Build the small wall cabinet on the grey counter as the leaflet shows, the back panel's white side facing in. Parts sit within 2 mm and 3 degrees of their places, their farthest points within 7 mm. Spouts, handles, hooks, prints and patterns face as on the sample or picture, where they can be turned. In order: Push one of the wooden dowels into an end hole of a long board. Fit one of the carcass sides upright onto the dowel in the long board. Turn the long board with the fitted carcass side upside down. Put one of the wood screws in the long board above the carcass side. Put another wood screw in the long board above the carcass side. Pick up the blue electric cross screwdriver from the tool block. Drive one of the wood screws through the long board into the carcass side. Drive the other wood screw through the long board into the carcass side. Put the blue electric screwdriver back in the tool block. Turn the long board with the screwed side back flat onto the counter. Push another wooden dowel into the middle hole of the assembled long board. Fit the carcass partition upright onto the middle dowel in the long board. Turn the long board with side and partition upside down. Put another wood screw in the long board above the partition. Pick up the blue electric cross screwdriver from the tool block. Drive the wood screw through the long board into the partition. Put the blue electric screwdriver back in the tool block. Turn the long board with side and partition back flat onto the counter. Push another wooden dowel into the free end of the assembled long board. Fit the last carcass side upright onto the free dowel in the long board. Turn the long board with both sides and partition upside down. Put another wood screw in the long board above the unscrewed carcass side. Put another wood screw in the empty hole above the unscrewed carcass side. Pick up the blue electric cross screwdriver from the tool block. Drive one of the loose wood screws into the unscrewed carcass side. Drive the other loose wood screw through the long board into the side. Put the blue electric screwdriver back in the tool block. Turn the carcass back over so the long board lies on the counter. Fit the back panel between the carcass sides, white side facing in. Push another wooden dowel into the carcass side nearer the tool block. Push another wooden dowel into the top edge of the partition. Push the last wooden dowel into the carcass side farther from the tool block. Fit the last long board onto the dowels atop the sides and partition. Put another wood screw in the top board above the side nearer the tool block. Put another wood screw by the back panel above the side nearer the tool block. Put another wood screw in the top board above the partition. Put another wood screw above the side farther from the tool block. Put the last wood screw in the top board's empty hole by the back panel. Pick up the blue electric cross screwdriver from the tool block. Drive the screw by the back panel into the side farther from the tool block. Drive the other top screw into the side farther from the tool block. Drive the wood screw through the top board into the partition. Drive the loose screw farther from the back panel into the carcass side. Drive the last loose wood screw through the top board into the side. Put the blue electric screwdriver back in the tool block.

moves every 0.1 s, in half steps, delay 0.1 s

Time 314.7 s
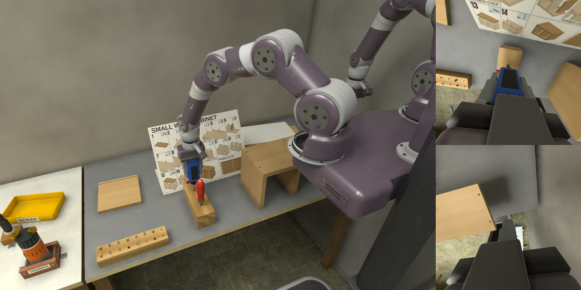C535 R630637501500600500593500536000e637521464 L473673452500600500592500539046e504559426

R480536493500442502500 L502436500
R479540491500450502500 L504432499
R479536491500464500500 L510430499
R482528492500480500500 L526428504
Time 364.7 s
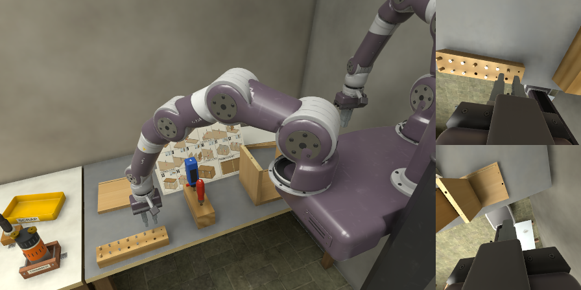C535 R618635477500600500598500518000e623519441 L438692406500600500592500539020e475578388

L501538504
L502536501
L502530500
L502520500
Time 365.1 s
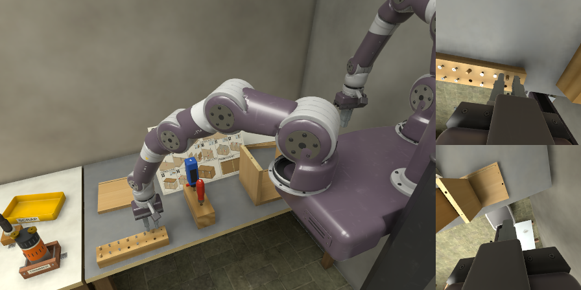C535 R618635477500600500598500518000e623519441 L438700407501600500592499539020e476587389

L501512498
hold
L502500500
hold
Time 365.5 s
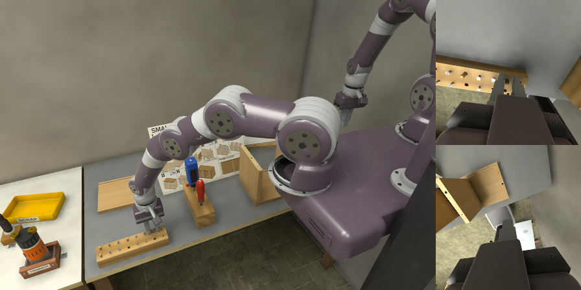C535 R618635477500600500598500518000e623519441 L439704407500600500592500539020e477591388

hold
L500496500500500500480
hold
L501498498
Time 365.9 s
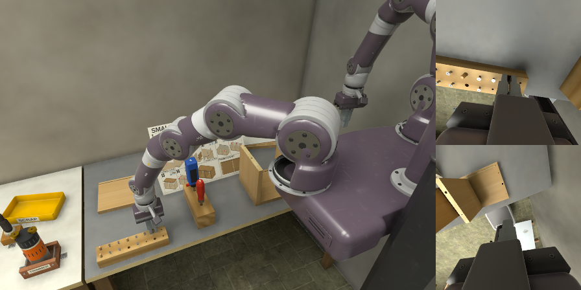C535 R618635477500600500598500518000e623519441 L438703407500600500592500539006e477591388

hold
hold
hold
L502492500
L502486500
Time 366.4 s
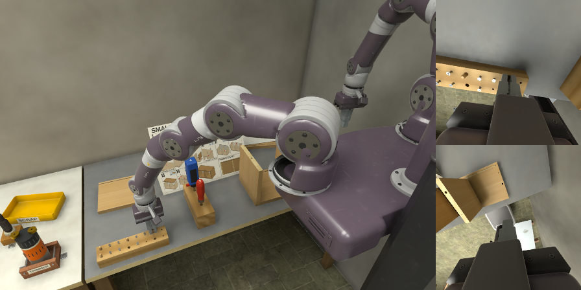C535 R618635477500600500598500518000e623519441 L438704407500600500592500539006e477591388

L502476500
L504466499
L508452500
L516438504
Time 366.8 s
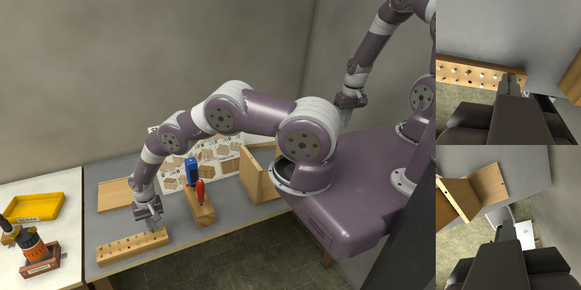C535 R618635477500600500598500518000e623519441 L438699407500600500592500539006e476586389

L528420512
L543406516
L557396523
L567392528
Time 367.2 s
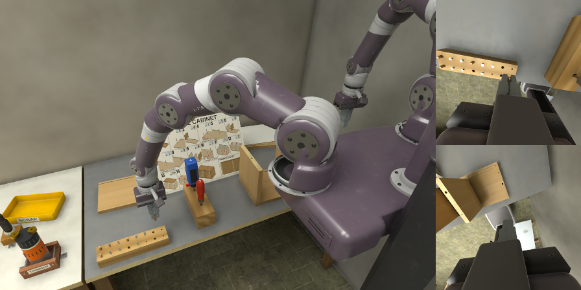C535 R618635477500600500598500518000e623519441 L444683410499600500592500539006e478567391

L572392531
L576396532500502498500
L583412535
L592432539
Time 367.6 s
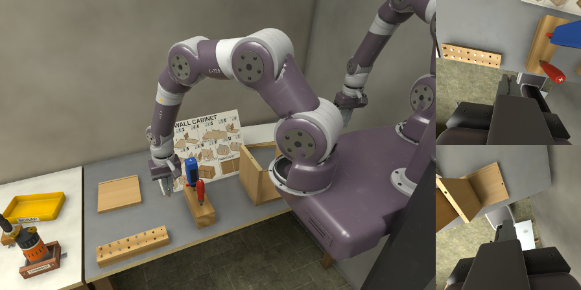C535 R618635477500600500598500518000e623519441 L458660416499600500592501539006e488543395

L606458545
L614480550
L621492554
L623496556
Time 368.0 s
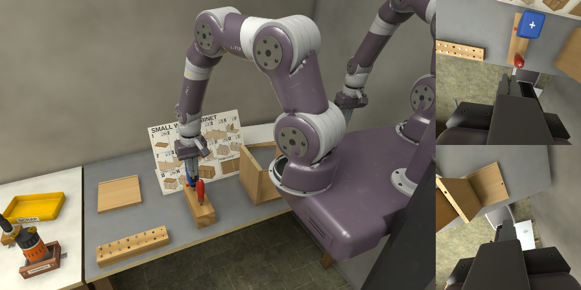C535 R618635477500600500598500518000e623519441 L480650425499600500592501539006e503531401

L625498553
L622500552
L613500548
L600498543
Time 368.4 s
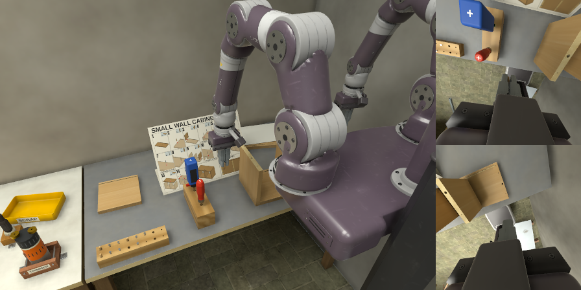C535 R619635477500600500598500518000e623519441 L506650437499600499592501539006e519529409

L574498533501502498500
L549500523
L525500510
hold
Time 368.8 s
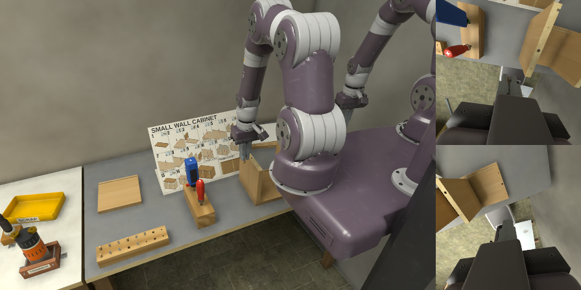C535 R619635477500600500598500518000e623519441 L523650444499600500593501538006e529530413

hold
hold
hold
hold
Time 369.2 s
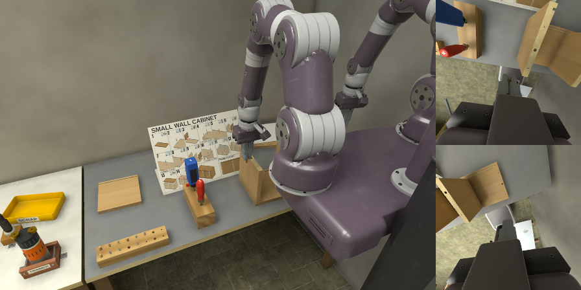C535 R619635477500600500598500518000e623519441 L524650444500600500593500538006e530530414

L499500496
hold
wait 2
L500498498 B500496500
B502486500
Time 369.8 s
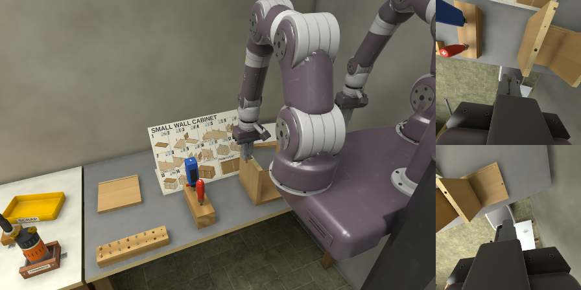C535 R619635477500600500598500518000e623519441 L524650444500600500593500538006e530530414

B505473500
B507460500
B508449499
B509444499
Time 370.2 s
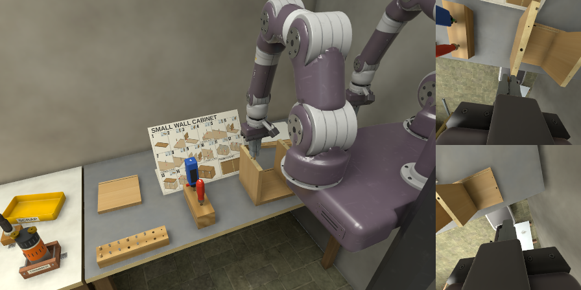C535 R629635484501600500598499518000e632519447 L534650451500600500593500538006e539530419

B509443500
B509446500
B508452500
B506463500
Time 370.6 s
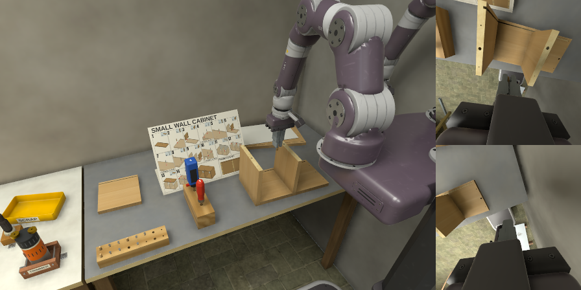C535 R652635497500600500598500518000e653519459 L557650465500600500593501538006e560530432

B504476500
hold
R494496493
hold
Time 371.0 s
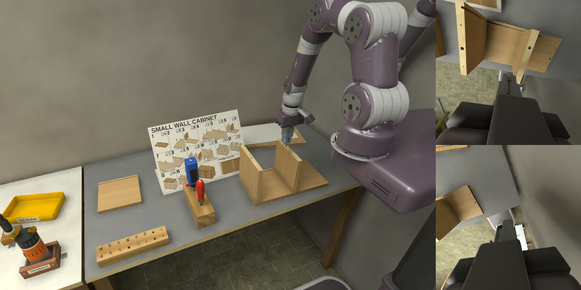C535 R660635502500600500598500518000e663519465 L564650469499600499593501538006e569530438

hold
hold
hold
hold
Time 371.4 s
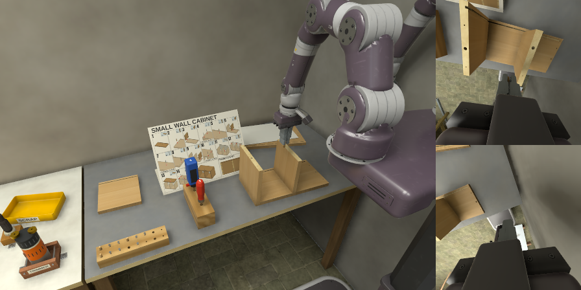C535 R658635501500600500598500518000e663519465 L563650468500600500593500538006e569530438

hold
hold
hold
L508500508
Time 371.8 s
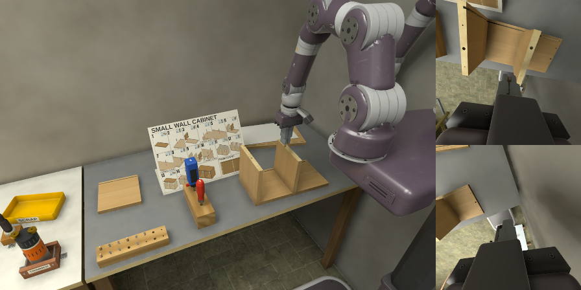C535 R659635501500600500598500518000e663519465 L563650469500600500593500538006e570530438

L523500525
L541502547
L555508562
L565524568
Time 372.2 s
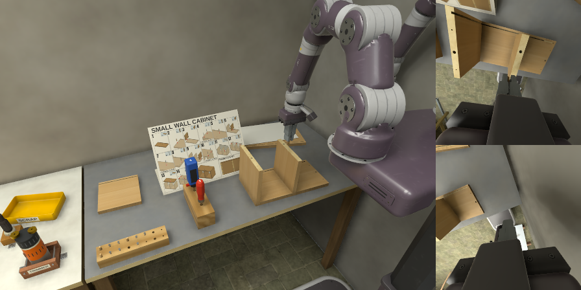C535 R658635501500600500598500518000e663519465 L570651476500600499593501538006e573532441

L570540567
L573560554
L573578544
L570588534
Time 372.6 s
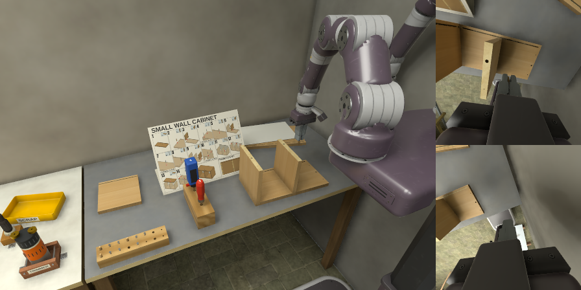C535 R659635502500600500598500518000e663519465 L585662489499600498593501538006e583544450

L570596526
L571600519
L568596516504498499500
L561588512
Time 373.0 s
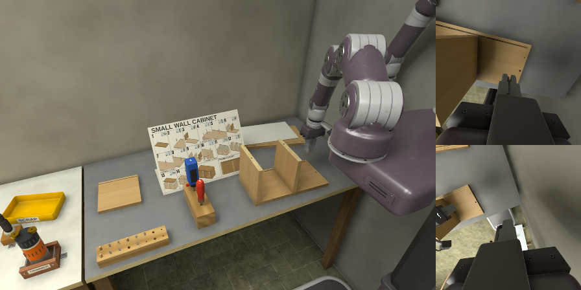C535 R659635502500600500598500518000e663519465 L601683495499600498593501538006e592566455

L549574508503500497500
L533550506
L519530501
L508512500
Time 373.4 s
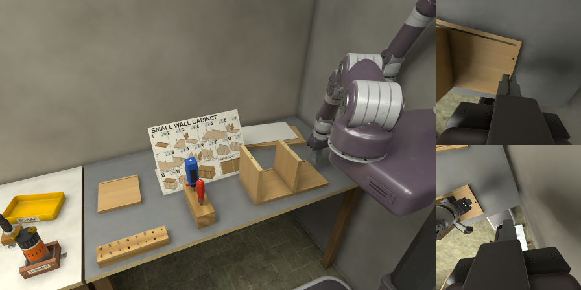C535 R659635502500600500598500518000e663519465 L610697497500600499592500538006e599585454

L501502498
hold
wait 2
L502500491
L506502484
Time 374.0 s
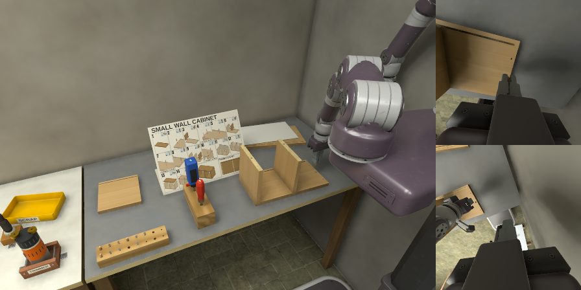C535 R659635502500600500598500518000e663519465 L611698497500600500592500538006e599587454

L505502480
L504500483
hold
L501498496
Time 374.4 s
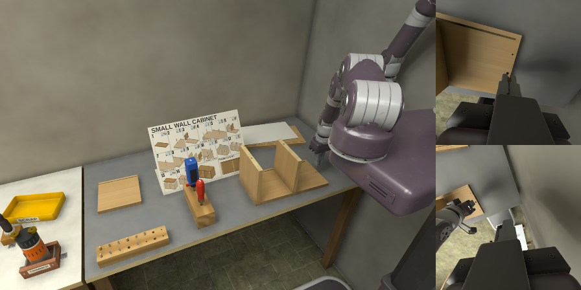C535 R659635501500600500598500518000e663519465 L612699494500600500592500538006e600586453

hold
hold
hold
L500510498
L500522498
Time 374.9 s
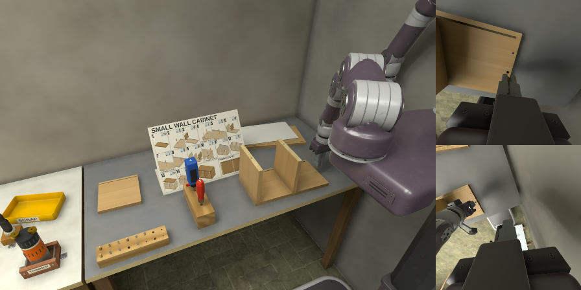C535 R659635502500600500598500518000e663519465 L612699494500600500592500538006e601586453

L499526496
L499522496
L500516498
L498510500
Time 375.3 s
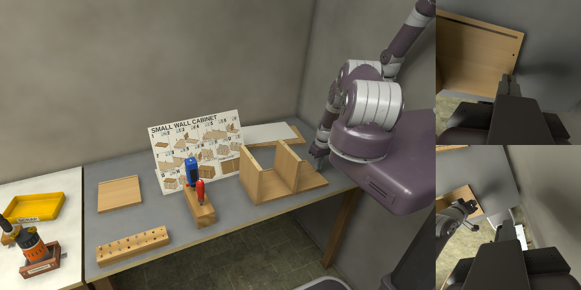C535 R659635502500600500598500518000e663519465 L612705493500600500592500538006e600592452

L498508500
L500512500
hold
L500512498
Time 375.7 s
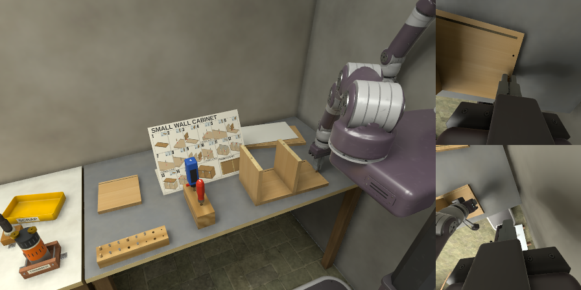C535 R659635501500600500598500518000e663519466 L612705494500600499592500538006e600594452

hold
hold
hold
hold
hold
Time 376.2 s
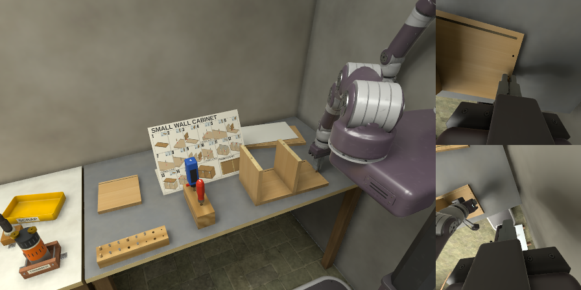C535 R659635501500600500598500518000e663519466 L612705494500600499592500538006e600594452

L499504496
L499498496
L499494496
hold
L499498496
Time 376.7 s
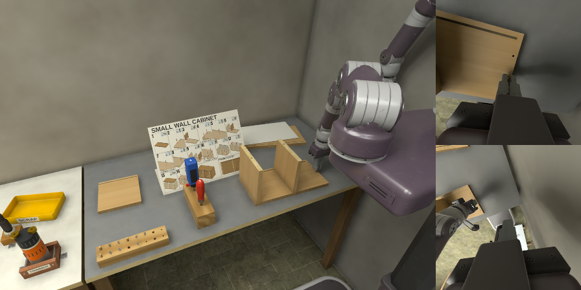C535 R659635502500600500598500518000e663519465 L612705494500600500592500538006e600592452

L497506497
L497508497
L498512499
hold
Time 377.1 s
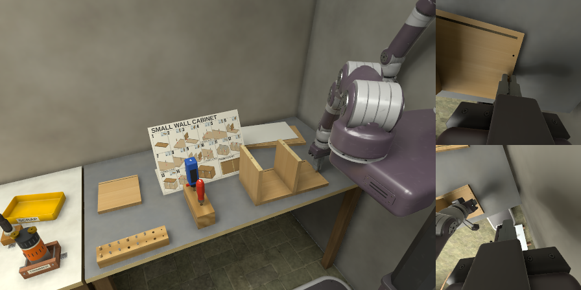C535 R659635501500600500598500518000e663519465 L612705493500600500592500538006e600593452

hold
L499512496
hold
hold
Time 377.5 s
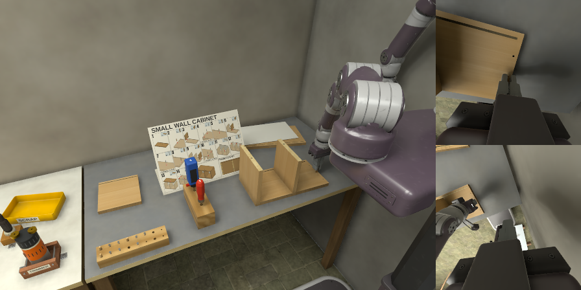C535 R659635501500600500598500518000e663519466 L612705494500600500592500538006e600594452

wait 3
L499504496
L499498496
L497494497
L498492499
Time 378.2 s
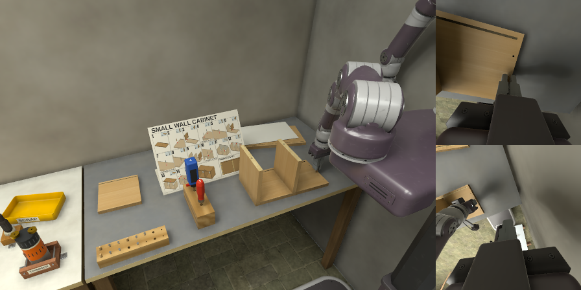C535 R659635502500600500598500518000e663519465 L612705494500600500592500538006e600593452

L498498499
L500506498
L500510498
L500510498
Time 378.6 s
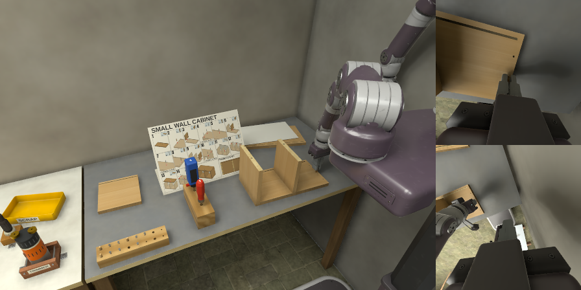C535 R659635501500600500598500518000e663519465 L612705494500600500592500538006e600593452

hold
hold
hold
L500512498
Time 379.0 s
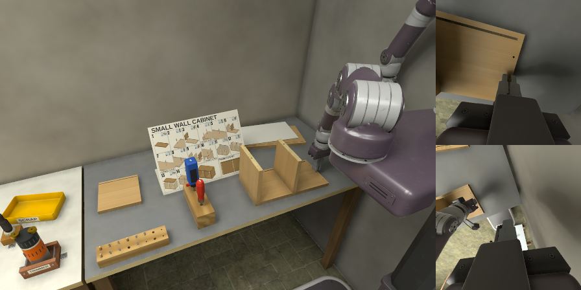C535 R659635501500600500598500518000e663519466 L612706494500600500592500538006e600594452

L500520498
L500526498
L500530498
L500530498
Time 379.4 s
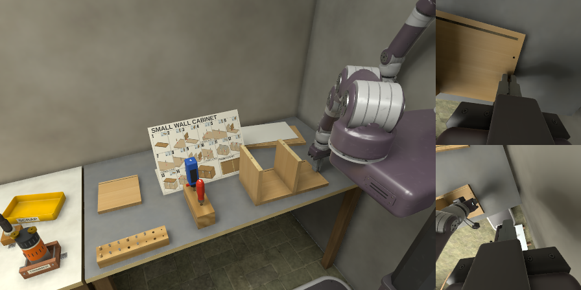C535 R659635501500600500598500518000e663519466 L612707494500600500592500538006e600597451

L500530498
L500526498
hold
hold
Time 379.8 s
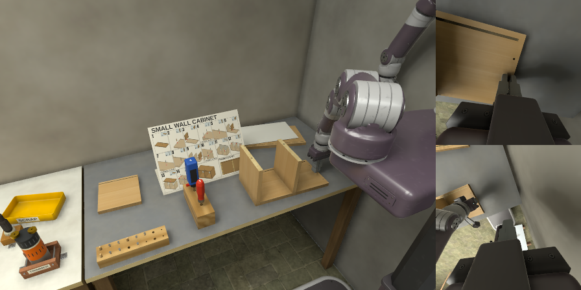C535 R659635501500600500598500518000e663519466 L612709494500600499592500538006e599599451

L500510498502500500510
L500500498502500500508
L500492502
hold
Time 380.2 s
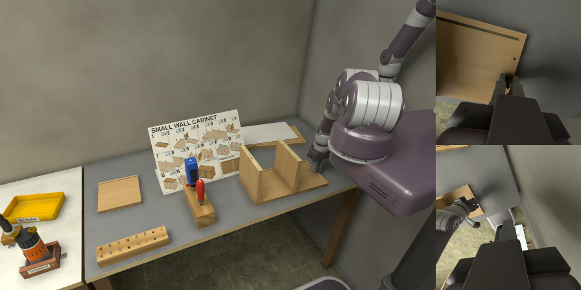C535 R659635502500600500598500518000e663519465 L612709494500600500592500538014e600598451

hold
hold
hold
hold
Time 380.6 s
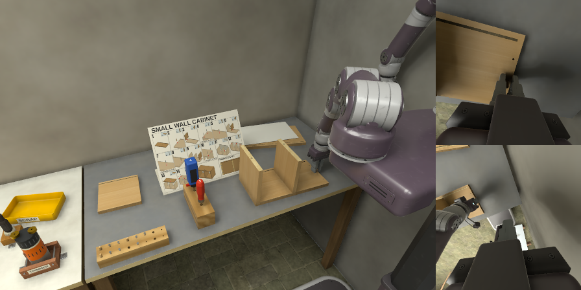C535 R659635501500600500598500518000e663519465 L612709494500600500592500538014e600598451

hold
L500476498
L499458496
L499466496
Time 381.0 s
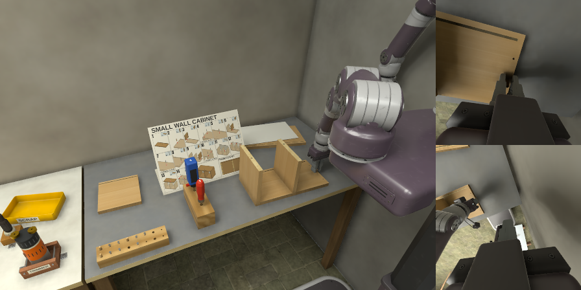C535 R659635502500600500598500518000e663519465 L612707494500600500592500538014e600595451

hold
hold
hold
L498498499500500500486
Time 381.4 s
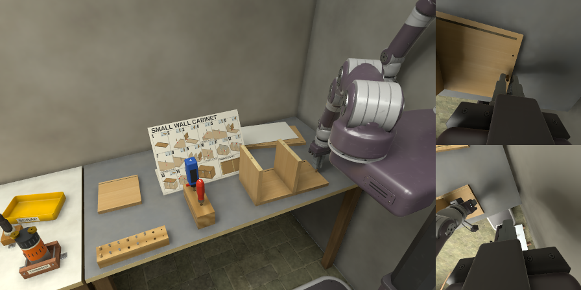C535 R659635501500600500598500518000e663519465 L612703494500600500592500538014e600590452

hold
hold
hold
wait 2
L500506498
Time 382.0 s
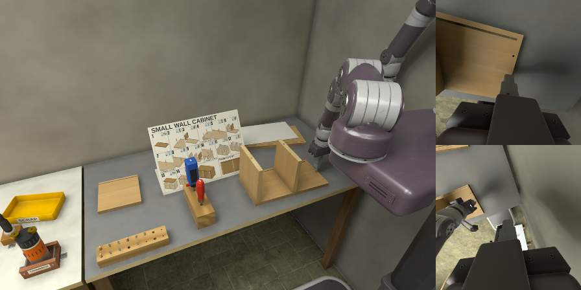C535 R659635501500600500598500518000e663519465 L612703494500600500592500538000e600590452

L500514498
L500520498
L500522498
L500528498
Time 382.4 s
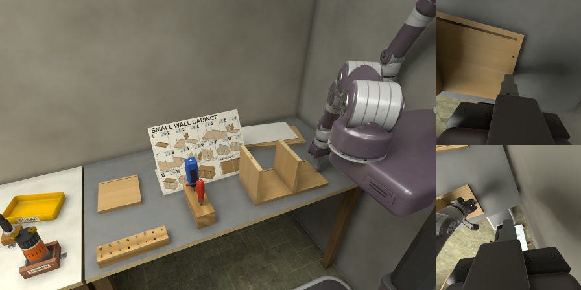C535 R659635501500600500598500518000e663519465 L612704494500600500592500538000e600593452

L499532496
L499530496
L499524496
L499516496
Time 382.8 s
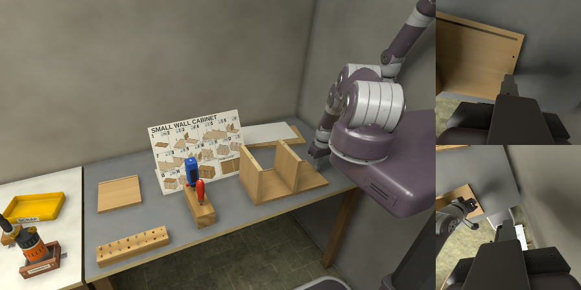C535 R659635501500600500598500518000e663519466 L612705494500600500592500538000e600594452

L499508496
L499506496
hold
hold
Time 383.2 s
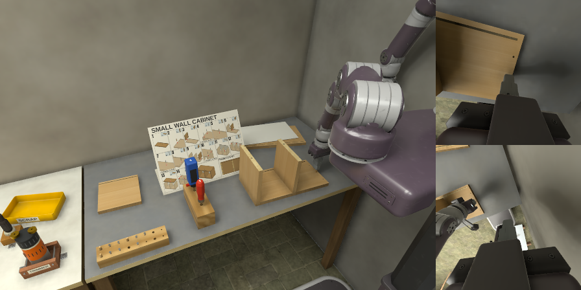C535 R659635502500600500598500518000e663519466 L612705494500600500592500538000e600593452

L500496498500500500540
L500482498500500500540
L500456498502500500540
L499430496502500500540
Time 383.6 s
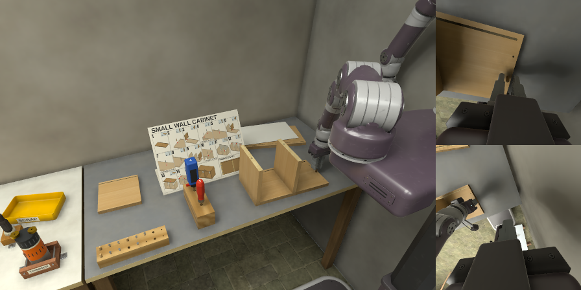C535 R659635502500600500598500518000e663519465 L612703494500600500592500538034e600591452

L499404496500500500537
L499388496
L499378496
L499378496
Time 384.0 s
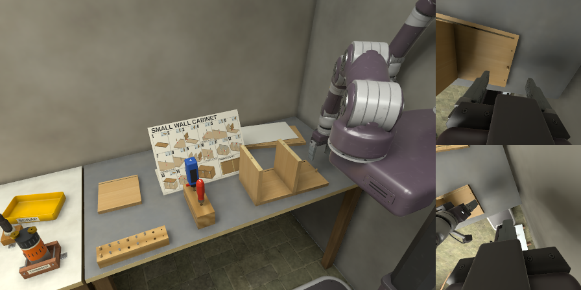C535 R659635501500600500598500518000e663519465 L612684494501600501592499538080e600570454

L499388496
L499404496
L499428496
L500450498
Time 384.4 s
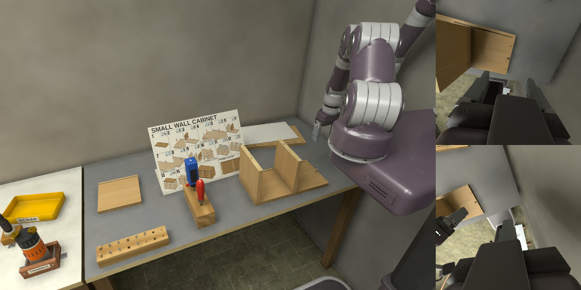C535 R659635502500600500598500518000e663519465 L612661494501600501592499538080e600549451

L500474498
hold
hold
hold
